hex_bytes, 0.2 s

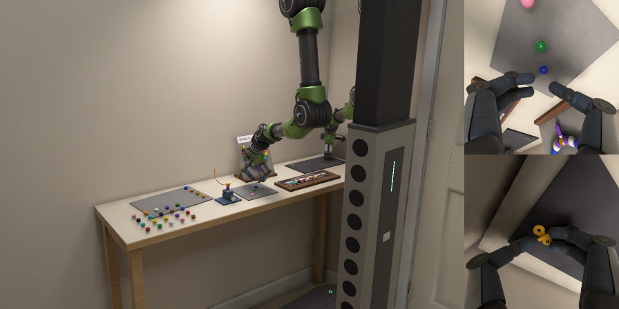R 502 680 2172, -5 100 0, -20 -1 -98, 20, tips 0 -19 129, 12 18 131, -12 18 130. L 102 649 1747, 11 99 9, -87 6 49, 20, tips 0 19 130, 12 -18 130, -12 -18 130. Base. Camera 1487, 0 29 96, 100 1 0

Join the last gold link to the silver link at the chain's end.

800800800800800800D5580080080080080080080080080080380D801800800800D89800800800800800800800800800800800800
